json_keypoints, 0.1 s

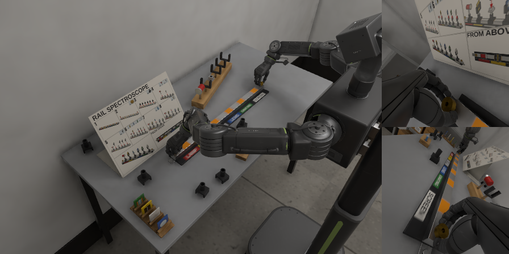R 576 -341 48, 0 0 -100, 19 98 0, 22, tips 13 21 104, 20 56 106, 6 57 105, -8 34 55, -18 33 50. L 577 330 47, 0 0 -100, -35 -94 0, 23, tips 13 -21 104, 19 -58 105, 5 -56 105, -8 -34 55, -18 -33 50. Base. Camera -100 952 1113, 48 -52 -71, -73 -68 -1
{"right": {"points": [575.6, -340.7, 168.1, 571.6, -361.6, 48.1, 579.5, -319.9, 48.1], "thumb": [12.6, 21.5, 104.2], "index": [19.7, 56.5, 105.5], "middle": [5.5, 56.6, 104.8], "ring": [-8.3, 33.6, 55.4], "little": [-18.1, 32.9, 49.9]}, "left": {"points": [577.1, 329.5, 167.2, 569.2, 309.6, 47.2, 584.3, 350.0, 47.2], "thumb": [12.7, -21.4, 104.2], "index": [19.5, -57.7, 104.8], "middle": [5.5, -56.5, 105.1], "ring": [-8.3, -33.8, 55.2], "little": [-18.1, -32.6, 49.6]}, "base": [0.0, 0.0, 0.000]}

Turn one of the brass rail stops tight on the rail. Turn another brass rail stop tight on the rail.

{"right": {"points": [575.8, -339.8, 168.1, 572.2, -358.4, 48.2, 580.6, -322.8, 48.0], "thumb": [12.5, 24.5, 104.2], "index": [19.7, 55.5, 105.5], "middle": [5.5, 52.6, 105.8], "ring": [-8.3, 33.7, 55.9], "little": [-17.3, 33.3, 49.1]}, "left": {"points": [577.0, 329.3, 167.5, 568.7, 311.3, 47.5, 584.3, 348.0, 47.5], "thumb": [12.7, -19.4, 104.2], "index": [19.5, -55.4, 104.8], "middle": [5.5, -51.5, 105.1], "ring": [-8.3, -33.8, 54.5], "little": [-17.9, -32.6, 49.6]}}
